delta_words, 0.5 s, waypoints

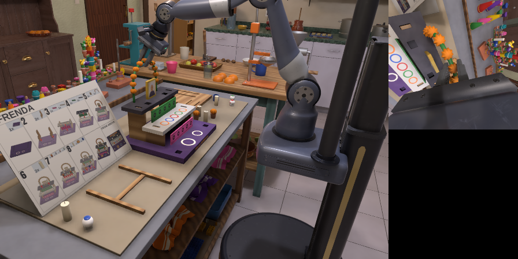R -194 274 1173, -45 87 21, -79 -50 36, 20. Base. Camera 595, 2 44 90, 100 -4 0

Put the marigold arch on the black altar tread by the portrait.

R right 1 down 8 close 5
